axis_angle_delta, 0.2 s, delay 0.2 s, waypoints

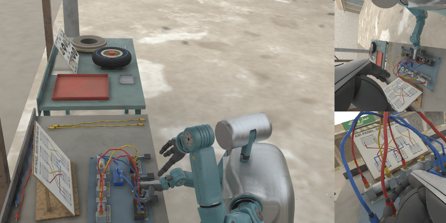R 515 -46 911, 38 79 -48, 90 -43 1, 3, tips 18 34 106, 18 58 107, 7 45 63. L 388 276 1392, 58 5 -81, 0 100 6, 96, tips 15 12 123, 21 -106 124, 4 -106 125. Base. Camera 314 1288 2153, 6 -87 -49, -99 -11 7

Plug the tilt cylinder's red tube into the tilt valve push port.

right position: 0.0 0.0 -0.1; rotation: -0.55 -0.49 0.68 0.4; gripper: 0.0; thumb: 0.1 1.2 -0.6; index: 0.2 -1.1 -0.7; middle: 0.0 0.0 0.0
left position: 0.0 0.0 0.0
base: 0.0 0.0 0.0
